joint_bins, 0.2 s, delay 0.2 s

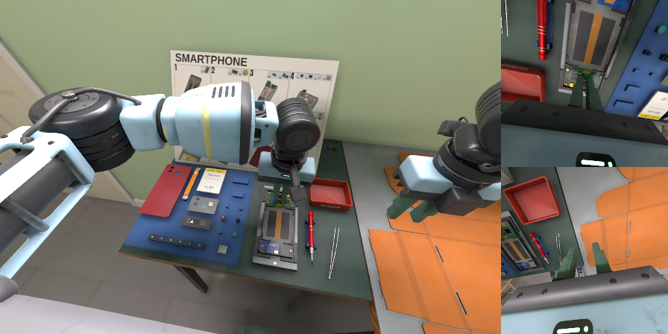R joints 149 55 -111 123 -78 82 66, 436 -242 118, 0 0 -100, -1 -100 0, 30. L joints 121 9 -93 89 88 -86 79, 497 -20 34, 0 0 -100, 2 100 0, 7. Torso joints 306. Base. Head 9 49. Camera 222 12 441, 65 10 -75, 15 -99 0

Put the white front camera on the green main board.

128 128 128 128 128 128 128 69 127 128 128 128 127 129 128 14 128 128 128 128 128 128
